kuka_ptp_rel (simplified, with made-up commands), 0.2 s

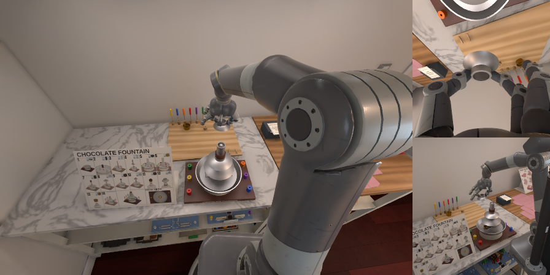R joints -5 10 11 104 -29 53 -69, 632 106 288, 38 -5 -92, 20 98 3, 40, tips 0 -33 175, 30 95 176, 0 30 178, -30 95 176. Torso joints 771. Base. Camera 21 161 782, 70 3 -71, 4 -100 0

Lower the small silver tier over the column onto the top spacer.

PTP_REL {A1 -2.76, A2 -6.41, A3 0.21, A4 3.83, A5 -3.98, A6 5.20, A7 9.04}
GRIP(25.0)
